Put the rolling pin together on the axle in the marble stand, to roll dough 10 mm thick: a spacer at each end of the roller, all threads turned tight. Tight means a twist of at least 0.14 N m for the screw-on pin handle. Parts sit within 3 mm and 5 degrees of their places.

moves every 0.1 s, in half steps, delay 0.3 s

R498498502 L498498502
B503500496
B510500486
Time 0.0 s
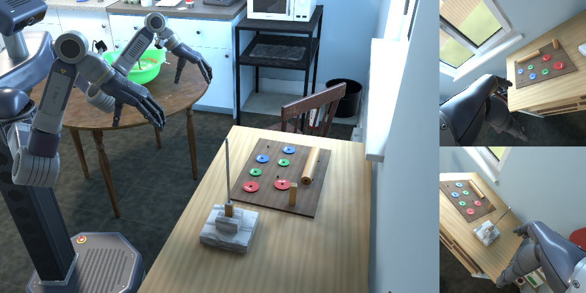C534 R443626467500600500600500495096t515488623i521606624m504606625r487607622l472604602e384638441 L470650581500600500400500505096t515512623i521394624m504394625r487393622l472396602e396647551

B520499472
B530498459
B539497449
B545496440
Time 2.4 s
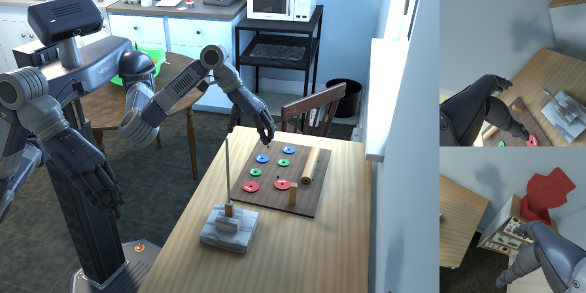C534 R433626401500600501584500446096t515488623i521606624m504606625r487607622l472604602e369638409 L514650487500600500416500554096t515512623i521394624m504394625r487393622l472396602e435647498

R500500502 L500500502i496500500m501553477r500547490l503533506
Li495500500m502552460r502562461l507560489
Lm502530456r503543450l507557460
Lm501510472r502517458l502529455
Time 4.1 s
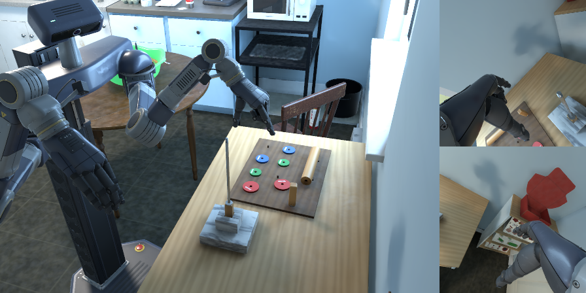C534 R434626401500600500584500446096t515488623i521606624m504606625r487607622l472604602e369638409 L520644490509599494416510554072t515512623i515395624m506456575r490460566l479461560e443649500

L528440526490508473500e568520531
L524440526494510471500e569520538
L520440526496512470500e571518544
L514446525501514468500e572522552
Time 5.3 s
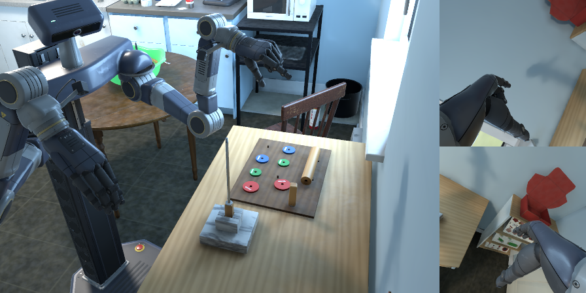C534 R433626401500600500584500446096t515488623i521606624m504606625r487607622l472604602e368638409 L533616501560579484454550573072t515512623i515395624m506456575r490460566l479461560e487664536

L502588520509506517500e519530620
L498602524508506523500e507530617
L494610530506504531500e495530610
L485616533503502536500e486528607
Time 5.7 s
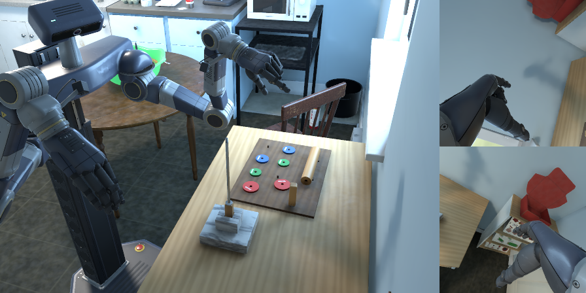C534 R434626401500600500584500446096t515488623i521606624m504606625r487607622l472604602e368638409 L534629504557581488459541581072t515512623i515395624m506456575r490460566l479461560e494670561

L477618538503502540500e478524603
L469616540501500544500e472522596
L463608541498494546500e467520586
L459598539494490546500e462520577
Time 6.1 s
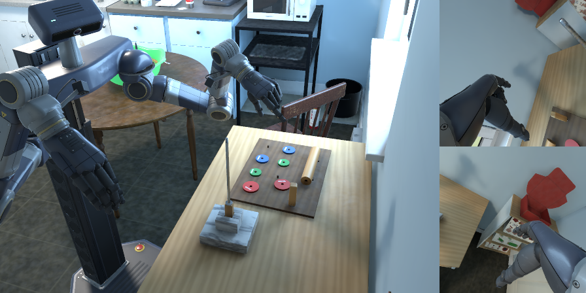C534 R434626401500600500584500446096t515488623i521606624m504606625r487607622l472604602e368638409 L531655510537593491453527584072t515512623i515395624m506456575r490460566l479461560e491676585

L461584535488484545500e460518569
L470570530485478543500e459518561
L480556525481470539500e460516549
L493542517479466532500e463516539
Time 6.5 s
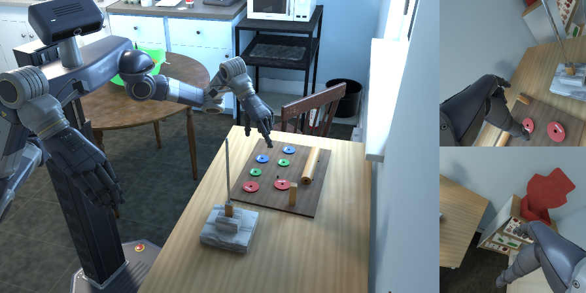C534 R434626402500600500584500446096t515488623i521606624m504606625r487607622l472604602e368638409 L522679518504599490442511581072t515512623i515395624m506456575r490460566l479461560e483681603

L501528512480468525500e470514530
L503518508482472519500e476510522
L504514506487476513500e483508515
L504510504489480509500e487504509
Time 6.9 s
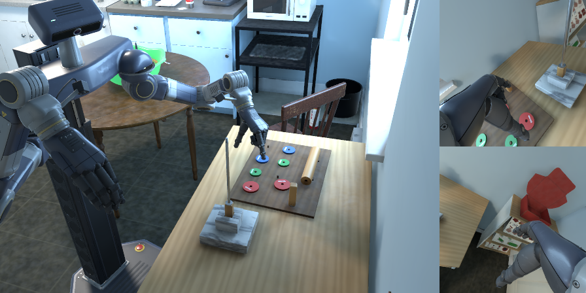C534 R434626402500600500584500446096t515488623i521606624m504606625r487607622l472604602e368638409 L518690522481595473423503564072t515512623i515395624m506456575r490460566l479461560e474684612

L504504502491486507500e492504505
L502502502496492506500
L500502502498498502500
hold
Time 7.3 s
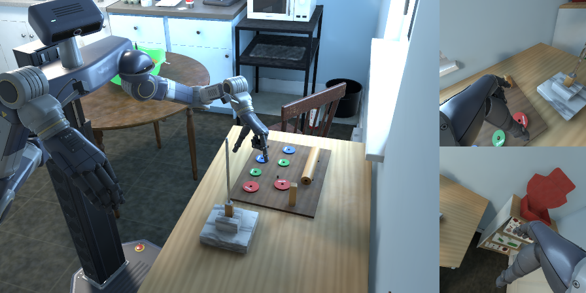C534 R434626402500600500584500446096t515488623i521606624m504606625r487607622l472604602e369638409 L519693523478589461413501550072t515512623i515395624m506456575r490460566l479461560e471686615

L498498502
hold
hold
hold
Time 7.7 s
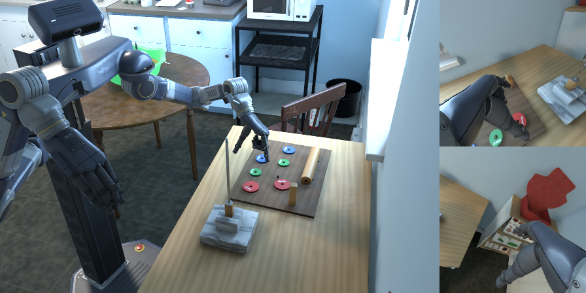C534 R434626402500600500584500446096t515488623i521606624m504606625r487607622l472604602e369638409 L519693523477588459412500548072t515512623i515395624m506456575r490460566l479461560e470686615

L498498502
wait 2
L498498502
L498502502t500495502i500511502
L498514502500506500500t500488501i500517498
L498530502500512500500i500516496
L498546500500516500500t500489499i500509494
L498556500500522500500t500491494i500504494e486520495
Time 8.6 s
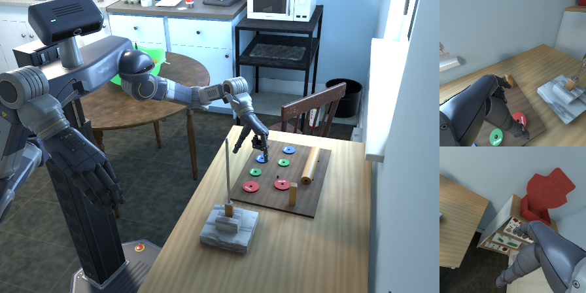C534 R434626402500600500584500446096t515488623i521606624m504606625r487607622l472604602e369638409 L519694523477588459413500550061t515507624i515406625m506456575r490460566l479461560e470687615

L498564500500524500500e489518493
L500566500500524498500t500496494e489520489
L498562500500524498500t500497498i500501500e493518487
L498552500500520500500t499498497i500500499
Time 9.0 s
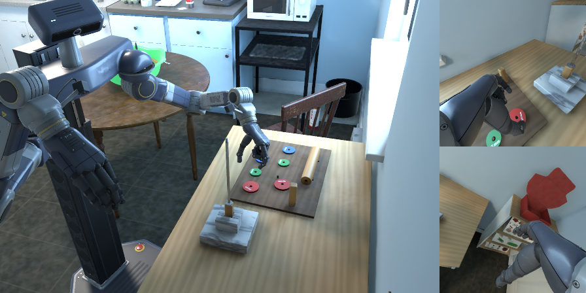C534 R434626402500600500584500446096t515488623i521606624m504606625r487607622l472604602e369638409 L518706523470588464422500563042t515493620i515416617m506456575r490460566l479461560e467691614

L498538502500514500500
L498524502500510500500t500500498i500499500
R498498502 L498510500
hold
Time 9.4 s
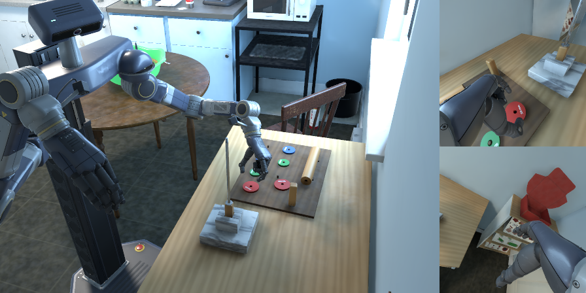C534 R434626401500600500584500446096t515488623i521606624m504606625r487607622l472604602e369638409 L518718523465588468432500574039t515490616i515416616m506456575r490460566l479461560e465695611

hold
L500518502
L500538502
L500542500
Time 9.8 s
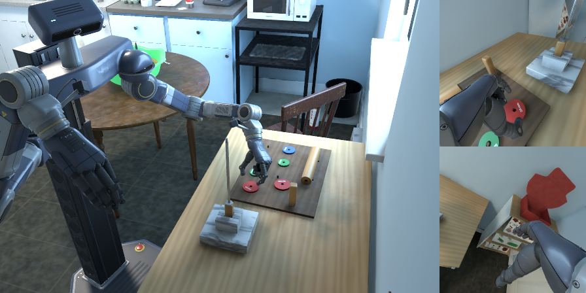C534 R434626402500600500584500446096t515488623i521606624m504606625r487607622l472604602e369638409 L518719523465588469434500575039t515490615i515415617m506456575r490460566l479461560e465695611

L500532500
L498518502
hold
hold
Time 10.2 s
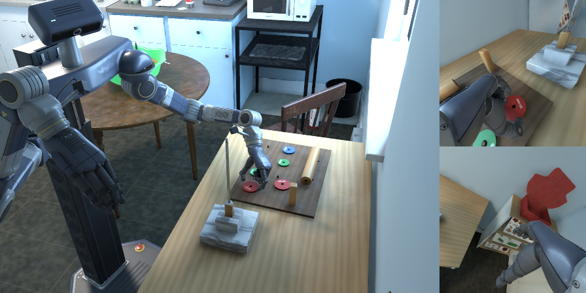C534 R434626402500600500584500446096t515488623i521606624m504606625r487607622l472604602e369638409 L518728523464588469434500575039t515490615i515415617m506456575r490460566l479461560e463699609

hold
L498500500t500498496i500505493
L498502500t500495493
Lt501495493i501505493
Lt501496495i501504497
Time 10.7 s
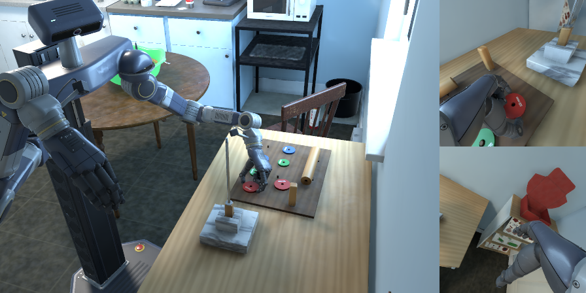C534 R434626402500600500584500446096t515488623i521606624m504606625r487607622l472604602e369638409 L518728523465588469434500575038t515490614i515417615m506456575r490460566l479461560e463699609

L500500502t501496497i501504498
L500502502t499497500i500503500m500500499r500500499
Lt499494500i501507499m500500497r500500497l500500498
L498500500t499492499i501510498l501500497
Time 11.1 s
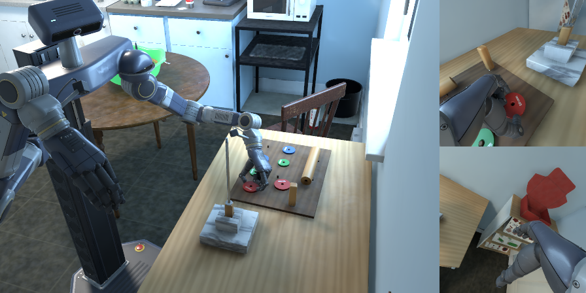C534 R434626402500600500584500446096t515488623i521606624m504606625r487607622l472604602e369638409 L518729523465588469434500575032t517485608i516420609m506456575r490460566l479461560e462699609

Li501510498m500500497r500500497
Lt500491498m500500497r500500497l501499497
Lm500500497r500500497
Lm500500497r500500497l500500498
